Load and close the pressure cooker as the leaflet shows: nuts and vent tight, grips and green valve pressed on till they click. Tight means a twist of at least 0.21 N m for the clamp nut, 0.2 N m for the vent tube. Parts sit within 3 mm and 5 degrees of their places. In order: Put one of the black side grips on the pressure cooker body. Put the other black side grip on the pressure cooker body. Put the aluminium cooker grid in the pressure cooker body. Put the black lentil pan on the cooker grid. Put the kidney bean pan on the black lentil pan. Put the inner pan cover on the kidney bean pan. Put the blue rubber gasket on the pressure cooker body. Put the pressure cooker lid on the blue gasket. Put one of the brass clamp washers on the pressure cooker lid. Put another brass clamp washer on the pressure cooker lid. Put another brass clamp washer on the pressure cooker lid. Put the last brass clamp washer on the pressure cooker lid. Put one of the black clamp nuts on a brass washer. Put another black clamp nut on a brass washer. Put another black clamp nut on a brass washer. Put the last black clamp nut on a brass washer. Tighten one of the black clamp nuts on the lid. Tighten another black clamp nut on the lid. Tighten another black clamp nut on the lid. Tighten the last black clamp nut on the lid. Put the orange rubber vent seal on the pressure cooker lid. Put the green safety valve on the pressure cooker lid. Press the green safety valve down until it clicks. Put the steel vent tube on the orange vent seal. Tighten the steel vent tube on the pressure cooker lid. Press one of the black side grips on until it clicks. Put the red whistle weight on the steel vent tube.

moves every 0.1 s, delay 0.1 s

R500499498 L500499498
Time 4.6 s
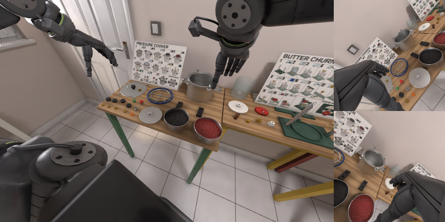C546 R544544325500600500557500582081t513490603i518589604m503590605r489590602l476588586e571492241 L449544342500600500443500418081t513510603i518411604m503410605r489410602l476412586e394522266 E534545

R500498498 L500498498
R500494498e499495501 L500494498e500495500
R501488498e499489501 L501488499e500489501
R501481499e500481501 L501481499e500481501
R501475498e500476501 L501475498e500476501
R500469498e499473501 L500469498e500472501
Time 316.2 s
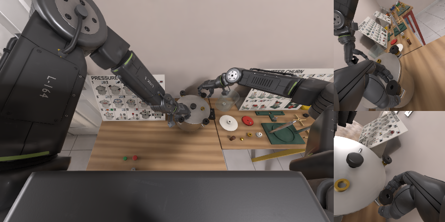C559 R560630356502600499412502548037t512514605i520564605m505565605r492534554l482533548e612558286 L523629315502600499411501455038t512486604i519436605m505436605r492467555l482467547e460523306 E500558

R496498499500432502500t501512498i499494499m500496499r500500498l500500499 L495501497499434502500t501488498i500505499m500505499r500500498l501500499e494547514
R496498499500454502500t500501500i500499500m500500501r500500499l501500500 L495501496499455502500t502483497i500507499m500507499e491543512
R498498499500483500500i500497501m501496501r500500501l500500501 L497500496499484502500t502489498i500503499m500503499r500500497e483533509
R499499499500520499500i500501501 L500500498500520501500t503488497i500503499m500503499r500500498l500500498e467523506
R500500498500548499500t499503500i500499500m500499500 L501500499500548500500i499505499r500500498
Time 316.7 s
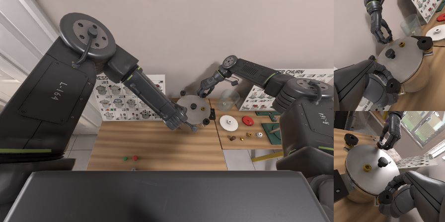C559 R560630356499600500403499474032t514518604i520561605m505562605r492534554l482533549e599564296 L523630315500600500464500407027t511479604i520440605m505441604r492467553l483467547e460536310 E500558

R500499498500566499500t500511498i500495499m500497499r500500499l500500499 L501499500501566499500t503487497i499509499m500505499r500500498l500500498
R501498498501571500500t501517496i499492498m499494498r500500497l501500498 L501498499501571498500t502487497r500500498e480478496
R500498498501566501500t502517496i499491498m500493498 L500498499500566499500r500500498l500499498
R499497497502559502500i499491498r500500498l501500498 L500499499500559499500t502486497r500500498
R498498497502553502500t503513497r500500498l500500498e509479492 L500499499500554500500r500499498
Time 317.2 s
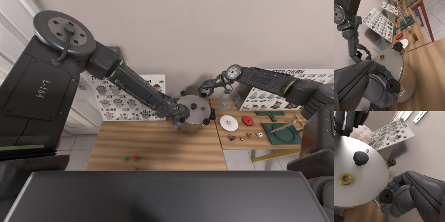C559 R561630356503600499413503549025t512522604i520560605m505559605r492534553l483533548e613559285 L523630315500600501409500458025t511479604i520441605m504442604r492467550l482467545e449533310 E500558

R498498496502551502500t502511497i499493498m500495498r500500498l500500498 L500499499500552500500l500499499
R497498497501551502500t502508498i499494499m499497499r500500498l500500498 L499498498500551500500e525498498
R498497498501554501500t502505499i499495499m499498499r500500498 L500498497499554500500e519509501
R498497499502562500500t504505499m500496499l500501498 L500498497499561500500r500499499e513527506
R498497499502569500500t504506499i499493499r500501498 L499499497500568500500e511540508
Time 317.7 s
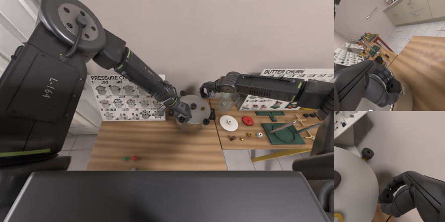C559 R560630355501600498467502594026t511522604i520561606m505560605r492533550l482533546e614555283 L523629315501600501405501530025t512480604i520441605m505443604r492466548l482465543e457528308 E500558

R498497499502574500500t503508499 L498499497500572501500t501486497i500505499m501501500e512553508
R498497498502566499500t502505499i499496499m500498499e465506532 L497500499501564501500t501492498i500503499m500501500e514551505
R498497498502544499500t500502500i500501500m500501500r500499501l500500501e472498526 L497500499501542502500t500499500i500501500m500501500e511539504
R498497498501513498500t500501499 L497500500501511501500t500501500i499500500m500500499e494523502
R499498499500477499500t500500499i500502500m500502500e508490494 L497500499500475501500t500502500i500499500m500500499
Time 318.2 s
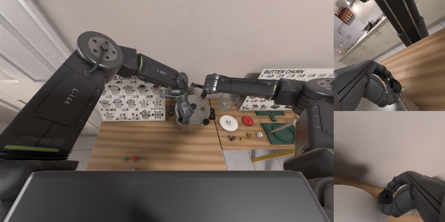C559 R560630355499600500552500586027t512519605i520560605m505559605r492534549l482534544e605559291 L523629315501600500462500593027t511480604i520441605m505442604r492465547l482465543e461545310 E500558

R499499499499450499500t501500500i500503500m500503500 L498500500500449500500t500502500i500499500m500499500
R499499499499434499500t500499500i500503500m500503500e528484475 L498499500500433500500t501503500i500498500m500498500
R500500498500431500500t500496500i500504500m500504500 L499499500500430499500t501504500i500497500m500497500
R500499498500437500500t500497500m500502500 L499498499500436499500t500503500i500497500
R500498499501446501500t500497500i500501500r500500501l500500501e503477497 L499498499499445498500t500502500i500498500e493476496
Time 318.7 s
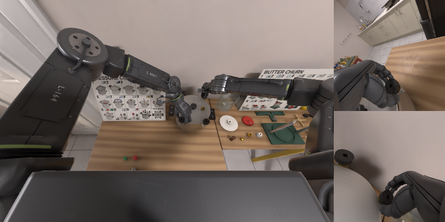C559 R560630355501600499498501600033t512518604i520564606m505563605r492533550l482534545e612554286 L523630315499600501418499558034t512484604i520438605m505438604r492465547l482465543e451540311 E500558

R500498500501453501500t501498500r500500503 L499498499500452498500r500501503l500500502
R501497501501457501500l500500502e496492504 L499498499500456498500t501500500m500499501l500501503
R500497502501459501500l500500502 L499498498500458499500l500502505e529470491
R500497501501460501500r500500502e502532497 L499499499500459499500m501499501r500500505
R500498500501457501500m500501500l500500501 L498500499500457500500l500500502e523486493
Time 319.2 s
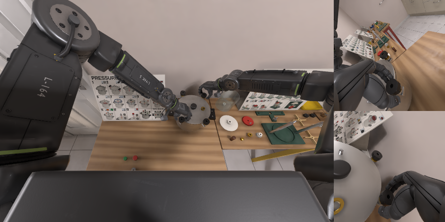C559 R560630355502600499435502576038t513514604i520565606m505564605r492533552l482534547e613549286 L524630315501600500400501493037t512486604i520436605m505436605r492466550l482466546e455527308 E500558

R499499499500447501500r500501502l501499502 L498500500501448500500l500500501e518496497
R498499499500437501500t500501500i500499500m500500501 L497500499500437500500t500499500i500501500r500500502l501500502e510512503
R496499499500429502500t500506500i500497500m500497500 L496501499500430501500t501494499i500503499m500503499r500500501l501500501e501533510
R496499499500431502500t500502500m500498500l500500501 L495502497499432502500t501489498i500505499m499505498r499500498l500500499e493552514
R497498499500451502500t500501500 L495501496499453502500t502484497i500507499m499507498l500500498e489548512
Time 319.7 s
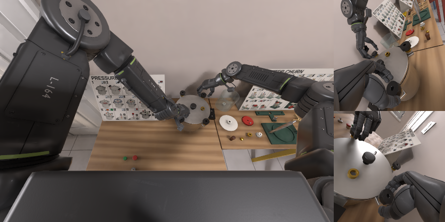C559 R560630356502600500401502513036t513516604i520564606m505564605r492534555l483533549e607561290 L523629316503600500432502427037t512486604i520437605m506437605r492466555l482467549e460527308 E500558

R498498498500479501500t500505499i500496499m500496499l500500499 L497500496499480502500t502489499i500503500m500503500e485537508
R500499498500517499500t500502500i500496500m500497500l500499500 L500500498500517501500t503489498i499503500m500503500r500500498l501499498e463529506
R501499498500546499500t500502500i500498500m500499500l500499500 L501500499500546500500t502490498i499506499r500500498e449519503
R500499498500565499500t501507499i499496499m500498499r499500499l500500499 L500500499501565500500t503486497i499509498m500506499r500500498l501500498
R500499498501571500500t501513497i499493498m500495498r499500497l500500498 L500499500501571499500r500500498l500500498
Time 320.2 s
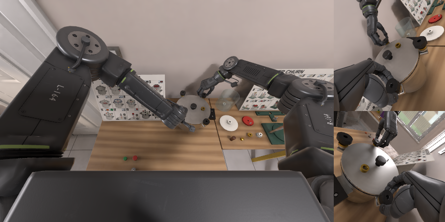C559 R560630356501600500400501492029t512519604i520560606m505561605r492534555l482532550e603563293 L523630315499600499448499414026t511479604i519440605m505442604r491466552l482466547e451542311 E500558

R500498498501566501500t502514496i499492498m500494498l501500498 L500499499501565498500i499509498r500500498
R500498498502558502500t502515496i499491498m499493498r500500498l501500498 L500499499500557498500t502487497m500506498r500499498l500500498
R499498497502551502500t502514497r500500498l501501498 L500499499500551499500r500499498
R498498496501549502500t501513497r500500498e505493495 L500498499500550499500e531476494
R498498497501550501500m500494499r500500498l500500498e504511494 L500498498500551500500e540483493
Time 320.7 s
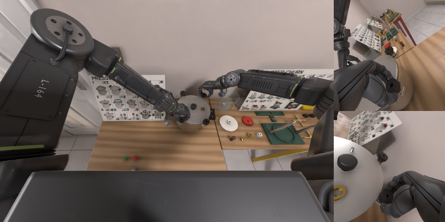C559 R561631356502600499430502571025t513522604i521560605m505559604r491534552l483533547e614554284 L523630315500600501401500484025t511479604i520440605m504443604r492465549l482466544e449532310 E500558

R498498498501554501500 L499499498500554501500t501485496r500499499l500499499e532499497
R499498499502561500500t504513497r500501498l500500498 L499499497500560501500m501503499e527513501
R499498499503568500500 L499499497500567501500t501487497i500507499r500499499e517532506
R498498499502573500500e471514528 L498499497500572501500l500499500e514546508
R498497499502570499500r500501498l500501499e463504534 L497499498500569502500m500503499e516552506
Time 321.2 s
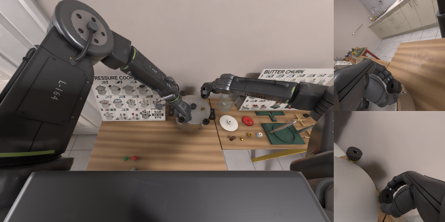C559 R560630355500600498498502600025t512522604i521560605m505559605r492535549l482533544e613558284 L524630315502600500419501558025t511480604i520442605m505444604r492464547l482465543e460531308 E500558

R498497498502551499500 L497500499500549502500t502488497i499505499
Rt502512497i499493499m500496499 Lt503491498i499503499m500502499
Rt502511497i499494499m500497499r500501499l500501500 L497499499t503494499i499503499m500501500
R499498498500504499500t502510498i499495499m500498499 Lt503495499
Rt501506498i499496499m500499499l500501500 Lt503491499i499506499m500504499
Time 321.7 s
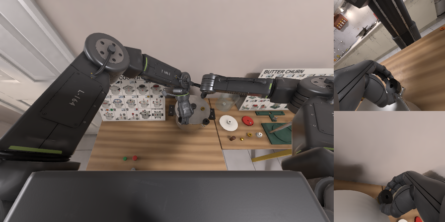C559 R560630355500600501558500582026t512520604i521559605m505558605r492536547l482534543e604559293 L523630315500600500469500595026t510479604i520440605m505442605r492464547l482465543e465544310 E500558

Rt501504499i499497499m501500500r500500501 Lt503489498i499507498m500506498
Rt501505499r500499502l501500501 L498499499500500500500i499508498
hold
hold
Rt501507499i499496499m500498499
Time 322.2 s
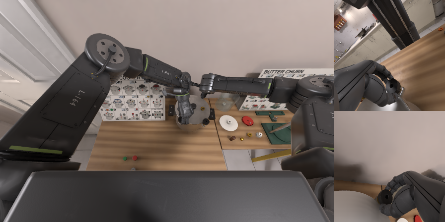C559 R560630355500600500559500581027t513519604i520559605m506559605r492535549l482535544e603560293 L523630315499600500470500595025t510479604i519440605m504442605r492464547l482465543e465544310 E500558

hold
R498498499500499500500t500504500i500498500m500499500 Lt502494499i500504499m500503499
R498498499500498500500t500501500i500499500m500500501e498496502 L498499498501497499500t500499500i500501500m500501500
R498499499500487500500t500499500i500501500m500501500e506493497 L497500498501486499500t500501500i500499500m500499500e483503504
R499499500500466500500t500498500i500502500m500502500 L497500499501464499500t500502500i500499500m500498500
R499499499500445500500t500498500i500503500m500503500 L498500499500444499500t501502500i500498500m500498500
R499499498499432500500t500497500i500503500m500503500e529485474 L499499499500431499500t501502500i500497500m500498500
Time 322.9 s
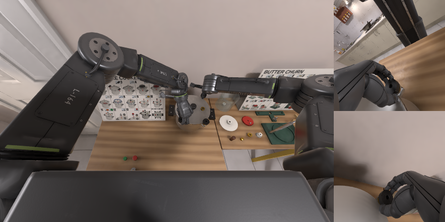C559 R560630355500600500542500591031t512518605i520561605m506561605r492535549l482535544e605558292 L523630315500600501452499588030t510481604i520438605m504439605r492464547l482465543e461544310 E500558

R500499498500430500500t500497500i500503500m500503500r500500501l500500501 L500498499499430499500t500503500i499496500m500497500
R501498499501438501500r500499504l500500502 L499498499499437499500t500503500i500498500
R500498499501446501500l500498504e502476498 L499498499500445499500t501503500r500500501l500500501e492483497
R500497500501453501500r500500503 L499498499500451499500m501499500r500501504l500502504
R500497502501456501500r500500502l500500502e496494504 L500498499500455498500t502502500r500501503l500501503e514475493
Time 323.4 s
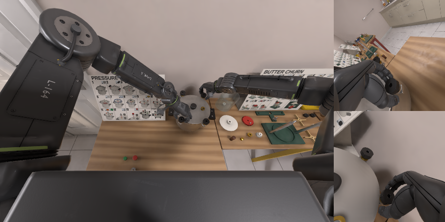C559 R560630355501600498458502591037t512515605i520564605m506564605r492534552l482534547e613552285 L522630316498600500402498520037t511485604i520435605m504436605r492464548l481465543e451534310 E500558

R500497503502458501500r500500502l500500501e501518498 L500497498500457498500r500501505l501502504
R499497501501459501500l500500501 L498499499501457499500r500501504l500500502
R499498499501453501500l500499502 L498500500501453500500r500501504e518491496
R499498499500443501500r500499501l500500501 L499499500501444500500r500500502l500500501e510504501
R497499499500433502500t500501500i499499500m500499500l500500501 L498500499500435500500t501498500i500501500r500500501l501501502e501526508
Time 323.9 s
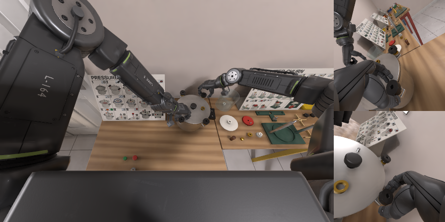C559 R560630356502600499414502552037t512515605i520565605m506564605r492534555l482533549e612555285 L523629315501600500409501460038t512486604i520435605m505435605r492466555l481466548e457525307 E500558

R495499499500427502500 L496501498500429501500t501493500i500503500m500503500e494550513
R495498499500436502500t500504500i500495500m500496500 L495502496499437502500t501487498i500506499m500505499r500500497l501500498e489559514
Rt501505499i500498499m500497499e465512524 L495501496t502483497i499507499m500507498e490550509
R499499498500491500500t500501500i500499500m500498500 L497500497499492501500t502489498i500504499m500503499e480537505
R500499498500527499500t500501500i500499500 L500500498500527500500t502489497i500503499m500503499r500500498l500500498e463522502
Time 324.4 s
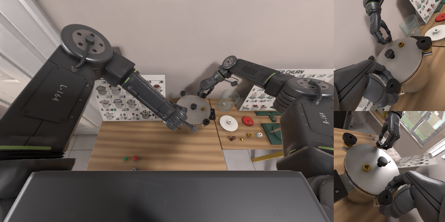C559 R560630356500600500403500474031t513518604i520561605m506561605r492534555l482533550e600564296 L523630315500600500464500407026t512479604i520440605m505441604r492466553l483467547e456540311 E500558

R501499498500553499500t500507499i500496500m500497500r500500499l501500499 L501500499500552500500i499504499r500500498
R500499498500568499500t501513497i499493499m499494498r500500497l501500498e542484467 L501499500501567499500t502487497i499508499m500506499r500500498l500500498e469482497
R500498498501570500500t501516496i499492498m499492497 L500499500501570499500r500500498
R500498498502564501500l500500498 L500498500500564498500r500500498l500499498
R499498498502556502500t502515496i499492498m500493498r500500498l500500498e512469491 L500499499500556499500t502486497r500499498
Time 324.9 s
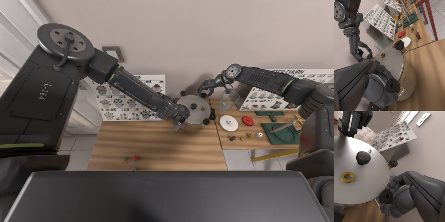C559 R561630356503600499410503544026t512521604i520560605m505559604r492533553l482533548e611560287 L523630315499600500412500453025t511479604i519440605m505442604r492466550l482467544e445540311 E500558

R498498497502551503500i499491498r500500498e506481495 L500498499500552499500
R498498497501550502500r500500498l501500498e505499494 L500498499500551499500e541477493
R498498497501552502500r500500498 L500498498500552500500e536490495
R498498498502557501500 L500499498499556500500m500504499r499499499l500499499e526508500
R498497499502565500500t504514497m500492498r500500498l500500498 L499499497500563501500e518524504
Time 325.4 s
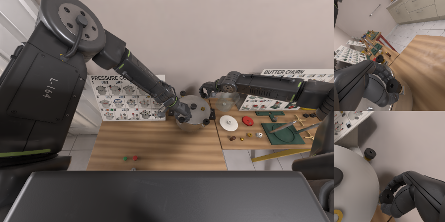C559 R560630355501600498462502592025t511522604i520560605m505559605r492533550l483533545e615555283 L523630315501600501403501525025t512480604i519441605m505443604r492465548l482466543e457528308 E500558

R498497499502571500500e477516522 L499499497500570501500e514539507
R498497499502574500500e466510532 L498499497501573501500t500487497i500505499m500502499r500499499e515551508
R498497498502562499500t502508498i499496499m500497499e465500533 L497500498500561502500t500493499i500502500m500501500e513549506
Rt500501500i500501500m500501500r500500501l500500501 L497500499t500499500i500499500m500499500r500501500
R499498498501505498500e492490509 L497500499500503502500t500501500r500501501e488524505
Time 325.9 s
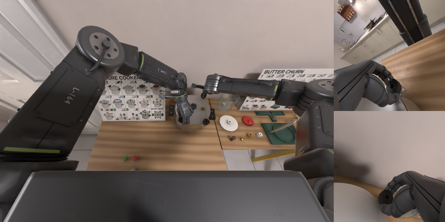C559 R560630355499600500549501587026t511520604i520559605m505558605r492533549l482533544e607560290 L523630315501600500460501592027t512480604i520440605m505443604r491464547l482465542e463540310 E500558

R499498498500471499500t500501500i500502500m500502500 L498500499501470501500t500502500i500499500m500499500e464509504
R499499499500446499500t500500499i500502500m500502500 L498500499501445500500t500502500i500499500m500499500
R499499499499432499500t500499499i500503500m500503500 L498499499500431499500t500503500i500498500m500498500
R499499498500432500500t500497499i500503500m500503500e522484479 L499499500500431498500t500504500i500497500m500497500
R500499498500440501500t500497500i500501500 L500498500500439498500t500503500
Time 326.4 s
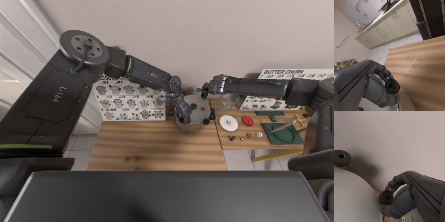C559 R560630355501600499504501600031t511518604i520563605m505562605r492533550l482533545e610556288 L523630315499600501422499562033t512483604i520438605m505438605r491465548l482465542e453543311 E500558

R500499499501449501500t501497500i500501500m500502500r500500502l500500501e501475500 L500498499500448498500i500499500e497478496
R501498500501455501500t501498501l500500503e496480505 L499498499500454499500m500499500r500500502l500501501e497487497
R501497502501458501500e497497503 L499498498500457498500m500499500r500501505l500502504e521470492
R499496502501459501500r500500502l500500503e500519500 L500497498500457498500i500499500r500501505l500501503
R498497501501458501500e501535497 L500498499500453499500m500499500r500500503l501501505e538468489
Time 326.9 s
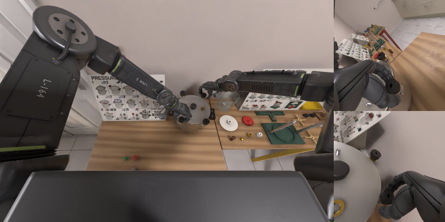C559 R560630355502600499439502579037t512515604i520564605m505564605r492533552l482533547e613548286 L524630314501600499400501504037t512486604i520436605m505437605r492466551l482466545e449533310 E500558

R500499499501454501500r500500502 L496501505502446502500r500500502e532478491
R500499498500444501500l500500501 L494502504502440503500r500500502l501501503e518496497
R498499499500435501500t501502500m500499500r499501502l500500501 L495501501501433502500t500498500i500501500r500501502l500500502e507517505
R495498499500428502500t501507499i500497500m500497499r499501501 L495502499500428501500t501492499i500503500m500503500r500500501l500500501e497541512
R495498499500434502500t501512498i499494500m500495499r500501498l500500498 L494501497499435502500t502487498i500506499m500505499r500500498l500500498e491553514
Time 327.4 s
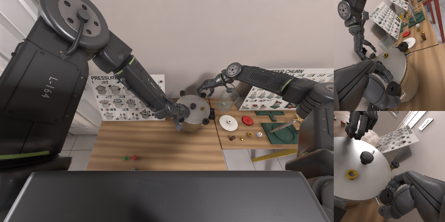C559 R560630356502600499402502519036t512516605i520564605m505564605r492534554l482533550e609561288 L524629316502600501428502431039t511487605i520436605m505436605r492466555l482467549e459526307 E500558

R497498499500456502500t501516496i499492499m500492498l501500498 L495501496499457502500t502483497i500507499m500507499l501500498e489547511
R498498499500483501500t500510498i500495499m500495499 L497500497499487501500t502489498i500503499m500503499r500500498l501500498e485532506
R499499498500510500500t500514497i500495499m500496499r500500498l501501498 L500500498500520500500t503488497i499503499m500503499r500500498l501500498
R499499498500528499500r500500498l500500498 L501500499500544499500i499505499r500500498
R499499498500537499500t499515496i499493499m500494499r500500498l500500498 L500499500500559499500t503486497i499508499m500505499r500500498l500500498
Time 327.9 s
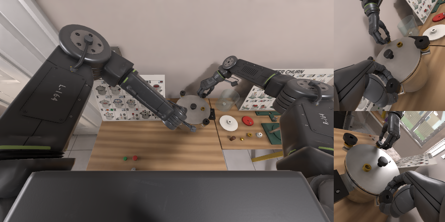C559 R560630356499600500402499480026t514521604i520560605m506559604r492534551l483534547e599564296 L522630315500600500454500411026t511479603i519440604m505442604r492466552l483467547e455540311 E500558

R499499498500541499500t501515496r500500498l500500498 L500499500500565499500t501487497r500500498l500500498e482478496
R499499499500542500500r500500498 L500499500500567499500r500500498
R499499499501542501500t503516496r499500498l500500498 L500499499500566499500r500500498l500499498
R500499499501542501500 L500499499500566499500i500508498r500499498
R500498499501537501500 L499499499500558499500
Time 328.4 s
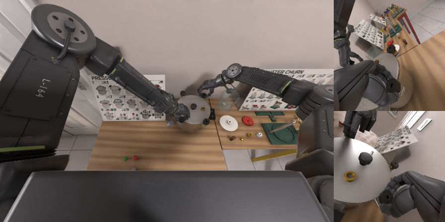C559 R560630356501600500407501536026t512521604i520559605m506559605r492534548l482534544e610562287 L523630315500600500402500478025t513479604i519440605m505443604r492466549l482467544e450532310 E500558

R499498499500526501500t503515496m499494498r500501499l500501499 L499499498499540500500t498486496l500499499
L498499498499521500500
R498499499500505500500t502513497 Lt495486496r500499499
Rt502512497i499494499m500495499r500501499l500501500
hold
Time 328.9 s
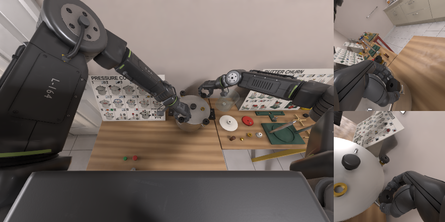C559 R560630356500600500420500560026t513521604i520560605m505559605r492535547l482535543e613558284 L523630315500600500402500522025t515479604i520440605m504443604r492465547l482465543e457528308 E500558

Rr500501500 Lt494487496m501504499r499499500l500499500
Rt502510498i499495499m500496499 Lt494489497i500508499
R499499499500499500500t501504499i500498499m500498499 L499499498500499500500t498495499i500503499m500502499r500499500l500500501
R499499499500496500500t500499500i500501500m500501500 L499499498500497500500t501500500i499500500m500500499r501501500l500501500
R499499499500484500500t500499500 L499499498500489500500t501501500i499499500m500499500
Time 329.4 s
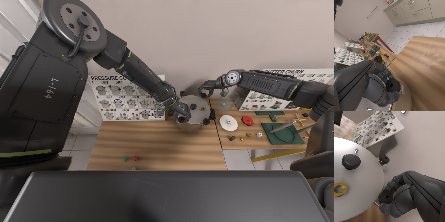C559 R560630356500600500420500560027t513520604i520560605m506559605r492536547l482535543e614558284 L523630315500600500402500521026t515479604i520439605m504442604r492464547l482465543e457528308 E500558

R499499499500468500500t500499500i500502500m500502500 L500499498500478500500
R499499499500454500500t500498500i500502500m500503500 L499499498500470500500
R498499498500446500500t500499500m500502500e470516526 L499500498500466500500t500501500i500498500m500499500
R497499499500444501500t500498500i500501500 L498500498500473500500
R497498499500444501500t500498500r500498502l500498502 L499500498500483500500i501500500m500499500
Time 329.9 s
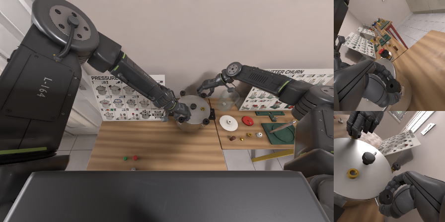C559 R560630356501600500401501515032t513518604i520563605m506563605r492536547l482535543e609563288 L523630315500600500401500489031t515482604i519438605m504440604r492465547l482466543e452529309 E500558

R497498499500457501500r500499503l500499503 L499499499i500501500
R498498498500474500500r500498504l501499504
Rt500499500r500499505
Rt500501500i500498500m500499500r500500505l501499504 Lt497500500i500501500m501500501r499501506l501501505
Rt500505500i500495500m500496500 Lt497496500i500504500m501503501r499501508l501502507
